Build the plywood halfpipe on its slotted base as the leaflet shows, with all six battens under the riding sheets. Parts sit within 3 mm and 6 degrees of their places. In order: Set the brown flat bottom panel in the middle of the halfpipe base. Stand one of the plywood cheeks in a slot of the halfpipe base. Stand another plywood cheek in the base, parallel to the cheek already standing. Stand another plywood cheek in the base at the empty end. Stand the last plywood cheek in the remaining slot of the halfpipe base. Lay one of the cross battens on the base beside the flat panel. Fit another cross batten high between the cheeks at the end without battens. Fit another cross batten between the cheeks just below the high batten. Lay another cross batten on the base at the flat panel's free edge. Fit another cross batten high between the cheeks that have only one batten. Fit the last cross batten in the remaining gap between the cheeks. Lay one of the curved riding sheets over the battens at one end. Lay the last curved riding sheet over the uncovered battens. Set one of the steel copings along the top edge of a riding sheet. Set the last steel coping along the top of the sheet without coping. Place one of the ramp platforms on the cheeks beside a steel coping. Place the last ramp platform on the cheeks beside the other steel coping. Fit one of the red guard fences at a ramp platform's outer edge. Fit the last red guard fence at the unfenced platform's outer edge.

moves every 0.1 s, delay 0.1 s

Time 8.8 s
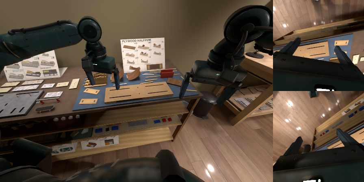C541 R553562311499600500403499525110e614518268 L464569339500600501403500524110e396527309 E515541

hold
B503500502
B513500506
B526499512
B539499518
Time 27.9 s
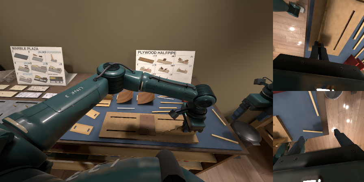C541 R618594314500600500600500495096e631534240 L555611311505600500505499600006e478546320 E515541

L500504500500500503500
L501505499501500503500
L501504499500500502500
hold
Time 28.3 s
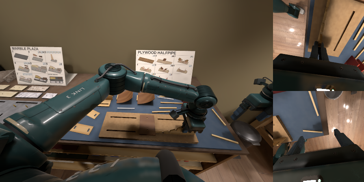C541 R618594314500600500600500495096e631534240 L555613311501600501505499600006e481547318 E515541

hold
L500501499500500500500
hold
L500501500500500500513
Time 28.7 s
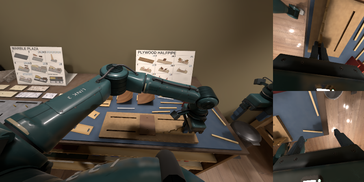C541 R618594314500600500600500495096e631534240 L555613311500600501505499600006e481547318 E515541

hold
L500500500
hold
hold
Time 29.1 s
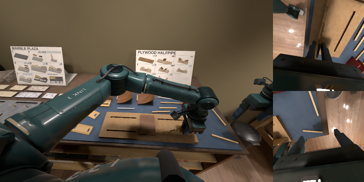C541 R618594314500600500600500495096e631534240 L555613310500600501505499600019e481547318 E515541

hold
L500495500500500500505
L500489500
L500480500
L498474501
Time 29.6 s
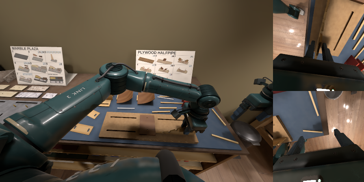C541 R618594314500600500600500495096e631534240 L555610310500600501505499600024e481546318 E515541

L489474506
L479479512e478486511
L465489520e464491515
L454496526e452495516
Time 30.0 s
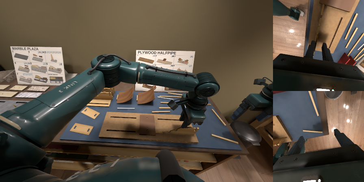C541 R618595314500600500600500495096e631534240 L549601314500600501505499600024e476541321 E515541

L446501529e445499515
L444502530e443499511
L445503530e444499506
L445503530e447500502
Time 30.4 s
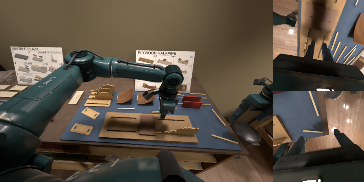C541 R618595314500600500600500495096e631534240 L527601326501600501505499600024e454540327 E515541

L445502531e448501498
L445502531e449500495
L445502531e452499491
L445502531e454499488
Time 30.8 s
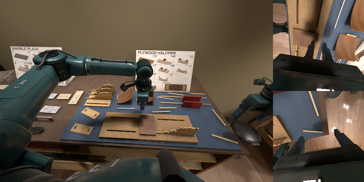C541 R618595314500600500600500495096e631534240 L503602339501600501505499600024e432540326 E515541

L445503531e459500487
L445502531
L445502532500500500500
L445503531
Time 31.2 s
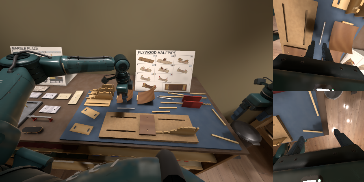C541 R618594314500600500600500495096e631534240 L480602352500600500505500600024e413539321 E515541

L446503531
L446502531e479500488
L447502531e484499490
L451502528e488499492
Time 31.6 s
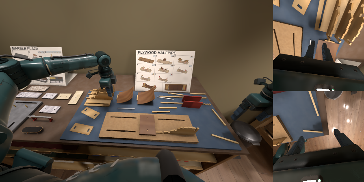C541 R618594314500600500600500495096e631534240 L454603366501600500505500600024e400540313 E515541

L463502521
L477501514
L489500507
hold
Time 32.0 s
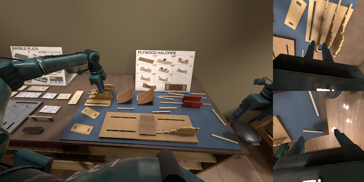C541 R618594314500600500600500495096e631534240 L442604372501600500505500600024e398541312 E515541

hold
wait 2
L501505500
L501510500500500501500
L500516500
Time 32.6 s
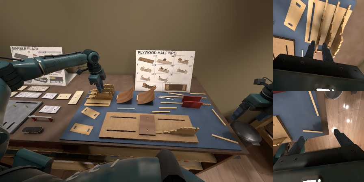C541 R618594314500600500600500495096e631534240 L442605373500600500505500600024e398541312 E515541

L500518500
L500520500
L500519500
L500514499
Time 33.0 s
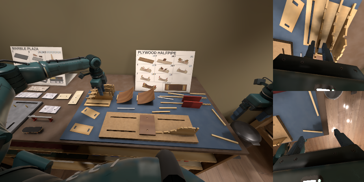C541 R618594314500600500600500495096e631534240 L442612373499600500505500600024e399544312 E515541

L501508500
hold
L500501500
hold
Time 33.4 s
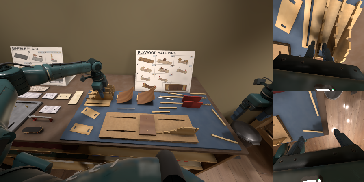C541 R618594314500600500600500495096e631534240 L443616372499600500505500600024e400545313 E515541

L499500500501500500477
hold
hold
hold
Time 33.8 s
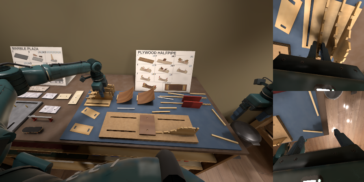C541 R618594314500600500600500495096e631534240 L442616372499600501505499600009e399545312 E515541

hold
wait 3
L501494500
L501488500
L503479499
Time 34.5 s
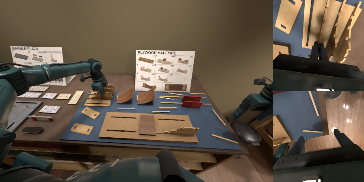C541 R618594314500600500600500495096e631534240 L442615372499600501505499600006e399544312 E515541

L508474497e500487501
L521473492
L535477486499500500500
L548481482
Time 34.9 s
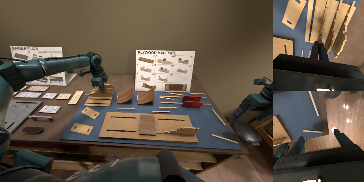C541 R618594314500600500600500495096e631534240 L447606371499600501505499600006e399541313 E515541

L556484479499500499500
L559488478e528494516
L560491478e530493515
L560496477500500499500e535497516
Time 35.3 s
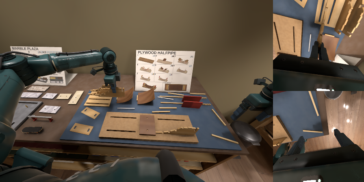C541 R618595314500600500600500495096e631534240 L469599363500600500505500600006e408539318 E515541

L561501477e539500515
L561504477
L560506477500500499500
L561505478
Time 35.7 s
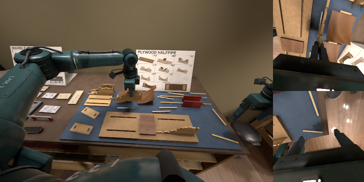C541 R618594314500600500600500495096e631534240 L494598353501600500505500600006e425537325 E515541

L561505477499500498500e550503506
L561506477e552503503
L560506478e554503499
L561506477
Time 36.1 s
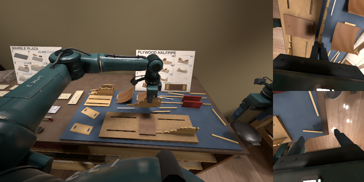C541 R618594314500600500600500495096e631534240 L520601344502600499505500600006e446539327 E515541

L560507477
L557510479
L550512481501500498500
L536512487
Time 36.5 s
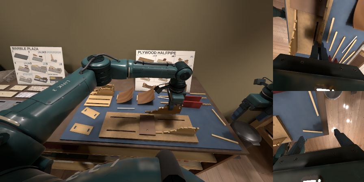C541 R618594314500600500600500495096e631534240 L545604335502600499505501600006e470543323 E515541

L522509493
L509505497e510501495
Le503497499
hold
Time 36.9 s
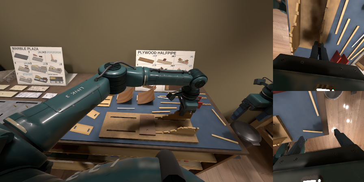C541 R618595314500600500600500495096e631534240 L556609330504600500505500600006e480546319 E515541

L500500500
hold
L500500500
L500501500
L499502500
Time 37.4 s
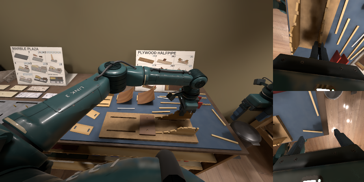C541 R618595314500600500600500495096e631534240 L556608330504600500505500600006e480545319 E515541

L499504500
L499505500
L500506500
L500505500
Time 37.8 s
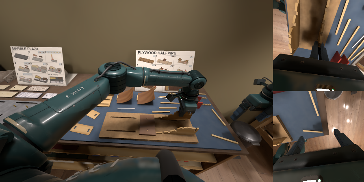C541 R618595314500600500600500495096e631534240 L556610330504600500505500600006e480546319 E515541

L499504500
L498502500
L498502500500500501500
L500503500500500503500
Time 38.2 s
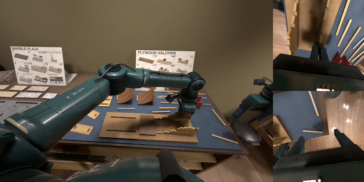C541 R618595314500600500600500495096e631534240 L556611330504600500505500600006e480547319 E515541

L501505500500500503500
L501505500500500502500
L501503500500500501500
hold
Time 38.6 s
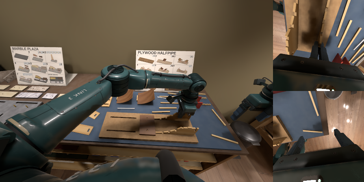C541 R618595314500600500600500495096e631534240 L556613331500600500505500600006e482548318 E515541

hold
hold
L500500500500500500513
hold
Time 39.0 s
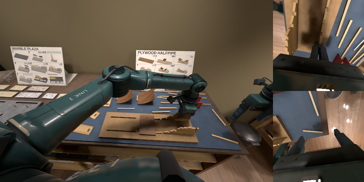C541 R618595314500600500600500495096e631534240 L556613330500600500505500600006e483548317 E515541

hold
hold
hold
hold
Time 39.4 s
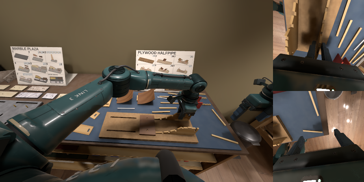C541 R618595314500600500600500495096e631534240 L556613330500600500505500600019e483548317 E515541

hold
hold
L500496500500500500505
L500490500
